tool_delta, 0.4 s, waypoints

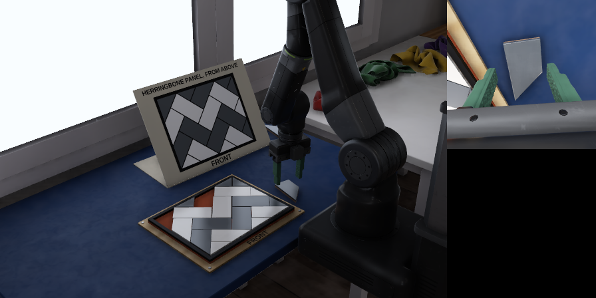R 173 858 1422, -1 100 0, 88 1 47, 64. Base. Camera 903, -1 47 88, 100 1 0

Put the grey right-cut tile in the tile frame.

R497504501500500494500 B500500500
